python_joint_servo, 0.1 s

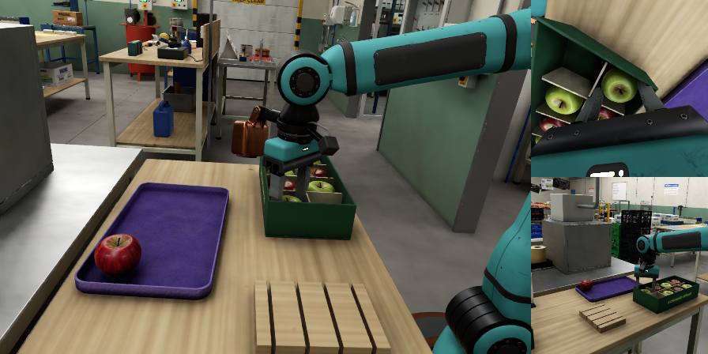R joints -2 -12 115 0 76 44, 529 14 920, 0 0 -100, 67 74 0, 61. Camera 591 675 1238, -2 -92 -39, -100 -1 8
arm.servo_j([-0.031, -0.204, 2.015, -0.004, 1.331, 0.771])
arm.gripper.move(0.061)

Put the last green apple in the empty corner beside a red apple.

arm.servo_j([-0.026, -0.207, 2.018, 0.005, 1.324, 0.764])
arm.gripper.move(0.076)
